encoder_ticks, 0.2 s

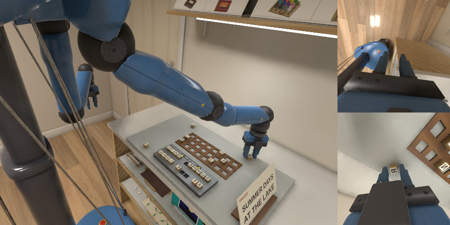R joints 15 49 29 0 -78 119, 662 -367 881, 0 0 -100, -73 69 0, 34. L joints 55 -7 121 0 -113 -145, 249 459 919, 0 0 -100, 100 0 0, 34. Torso joints 752. Base. Camera -104 -613 1502, 59 63 -51, 75 -66 4
2214,2609,2373,2050,1162,3400,34,2679,1964,3421,2051,758,397,34,752,0,0,2048

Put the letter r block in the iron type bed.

2214,2609,2374,2050,1162,3400,0,2679,1964,3421,2051,758,396,34,752,0,0,2048
